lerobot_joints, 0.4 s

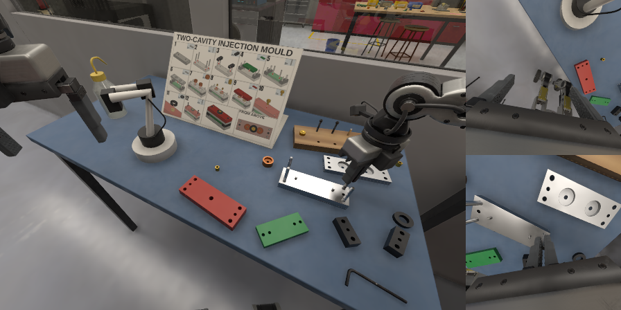R joints 112 70 -119 119 -88 79 32, 371 -305 904, 0 0 -100, 25 -97 0, 6. L joints 120 62 -95 118 -67 103 -111, 350 250 1072, 0 0 -100, 20 -98 0, 110. Torso joints 378. Base. Camera 121 -5 1253, 70 -5 -71, -6 -100 0
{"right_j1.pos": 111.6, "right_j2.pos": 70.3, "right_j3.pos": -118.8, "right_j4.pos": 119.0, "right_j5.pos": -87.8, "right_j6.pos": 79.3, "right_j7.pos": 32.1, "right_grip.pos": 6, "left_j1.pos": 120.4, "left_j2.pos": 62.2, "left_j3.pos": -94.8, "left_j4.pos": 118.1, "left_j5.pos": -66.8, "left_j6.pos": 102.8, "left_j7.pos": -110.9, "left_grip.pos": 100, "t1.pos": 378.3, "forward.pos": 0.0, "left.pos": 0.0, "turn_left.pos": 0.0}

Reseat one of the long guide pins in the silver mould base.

{"right_j1.pos": 114.1, "right_j2.pos": 70.3, "right_j3.pos": -118.6, "right_j4.pos": 119.0, "right_j5.pos": -85.8, "right_j6.pos": 81.4, "right_j7.pos": 31.8, "right_grip.pos": 0, "left_j1.pos": 120.4, "left_j2.pos": 62.3, "left_j3.pos": -94.8, "left_j4.pos": 118.1, "left_j5.pos": -66.8, "left_j6.pos": 102.8, "left_j7.pos": -110.9, "left_grip.pos": 100, "t1.pos": 377.9, "forward.pos": -0.2, "left.pos": 0.0, "turn_left.pos": 0.0}
